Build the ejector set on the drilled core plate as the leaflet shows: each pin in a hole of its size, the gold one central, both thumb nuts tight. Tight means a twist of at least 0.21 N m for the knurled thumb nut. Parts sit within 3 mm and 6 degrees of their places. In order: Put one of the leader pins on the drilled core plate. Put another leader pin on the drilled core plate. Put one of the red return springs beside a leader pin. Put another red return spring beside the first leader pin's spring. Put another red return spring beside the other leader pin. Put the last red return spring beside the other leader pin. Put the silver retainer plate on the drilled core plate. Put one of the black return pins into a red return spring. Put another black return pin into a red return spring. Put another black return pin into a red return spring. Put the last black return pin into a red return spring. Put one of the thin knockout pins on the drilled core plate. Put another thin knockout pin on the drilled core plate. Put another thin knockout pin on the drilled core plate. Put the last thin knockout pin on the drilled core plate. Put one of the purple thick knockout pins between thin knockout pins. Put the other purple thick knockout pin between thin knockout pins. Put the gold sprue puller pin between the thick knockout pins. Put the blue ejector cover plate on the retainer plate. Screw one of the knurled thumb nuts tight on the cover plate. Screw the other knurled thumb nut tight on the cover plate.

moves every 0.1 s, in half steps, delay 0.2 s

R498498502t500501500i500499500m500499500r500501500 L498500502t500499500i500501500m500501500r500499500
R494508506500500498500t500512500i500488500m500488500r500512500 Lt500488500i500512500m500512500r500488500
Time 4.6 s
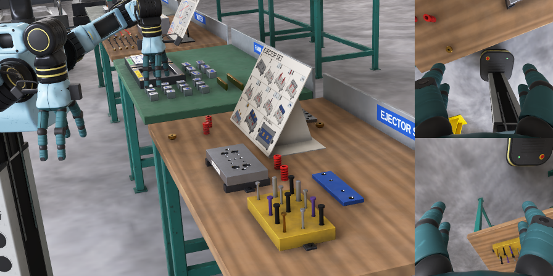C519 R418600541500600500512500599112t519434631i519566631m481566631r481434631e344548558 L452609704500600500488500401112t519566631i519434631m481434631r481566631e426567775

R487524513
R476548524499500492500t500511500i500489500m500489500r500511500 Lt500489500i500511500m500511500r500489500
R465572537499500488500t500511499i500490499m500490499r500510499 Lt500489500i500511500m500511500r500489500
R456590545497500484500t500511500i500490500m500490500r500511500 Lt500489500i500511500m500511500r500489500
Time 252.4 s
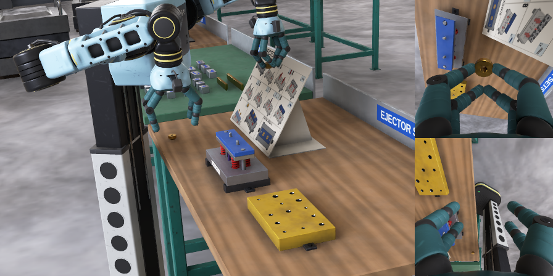C519 R474600565497599513403500474070t519456631i519543631m481543631r481457631e403566571 L535599668505600494587499550021t519518630i519481631m481493627r481507626e544543744

L408594399496484502500
L421612416498486500500
L439622435498488500500
L459614461496490500500
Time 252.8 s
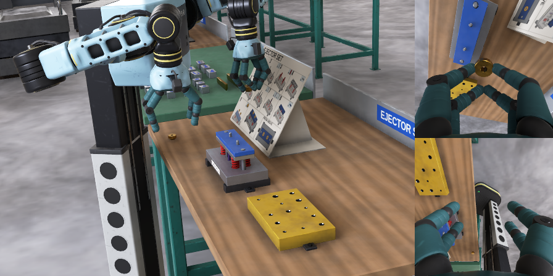C519 R474600565497599513403500474070t519456631i519543631m481543631r481457631e403566571 L520612650505600494581499558021t519518630i519481631m481493627r481507626e542547722

L476592480
L488558495
hold
hold
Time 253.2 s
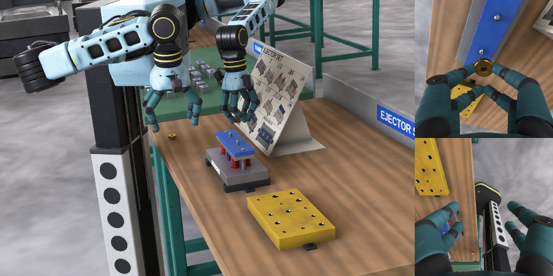C519 R474600565497599513403500474070t519456631i519543631m481543631r481457631e403566571 L513630642505600494578500563021t519518630i519481631m481493627r481507626e541554713

hold
hold
hold
hold
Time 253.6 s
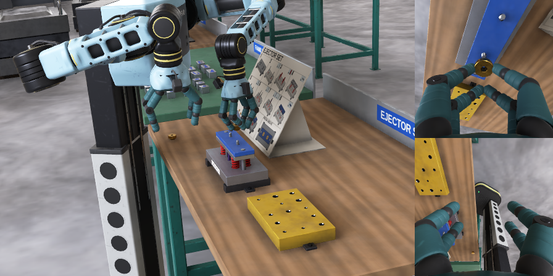C519 R474600566497599513403500474070t519456631i519543631m481543631r481457631e403566571 L513632642505600493578500563021t519518630i519481631m481493627r481507626e541555713

hold
L500500504
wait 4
L498502502
L498506502
L498510502
L498512502
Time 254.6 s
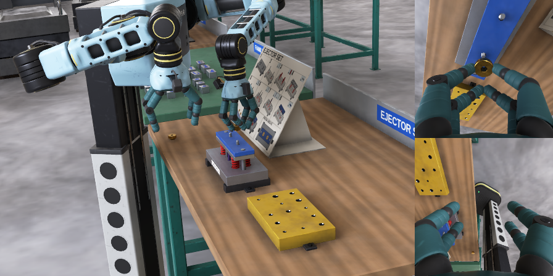C519 R474600566497599513403500474070t519456631i519543631m481543631r481457631e403566571 L513633642505600493578500563021t519518630i519481631m481493627r481507626e541555713

L498512502502500500500
L498512502
L498512502
L496514502
